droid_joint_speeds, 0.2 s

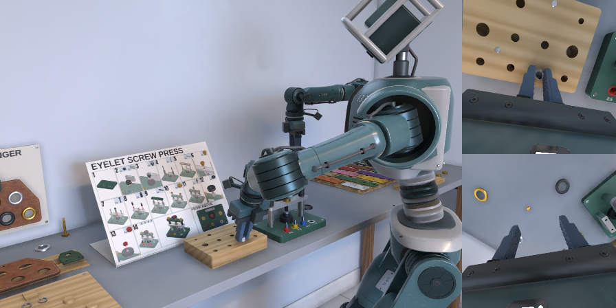R joints 106 80 -103 124 -86 91 21, 351 -341 194, -1 -1 -100, -38 92 0, 67. L joints 76 46 -100 116 -121 61 -137, 432 128 51, 27 -19 -94, -57 -82 0, 15. Torso joints 428. Base. Camera 134 1192 540, 28 -93 -22, -96 -29 -3

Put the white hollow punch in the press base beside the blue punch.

[0.00, 0.00, 0.00, 0.00, 0.00, 0.00, 0.00, 0.39, 0.05, 0.02, 0.03, 0.05, 0.06, 0.05, 0.00, 1.00, 0.000, 0.000, 0.000, 0.00]
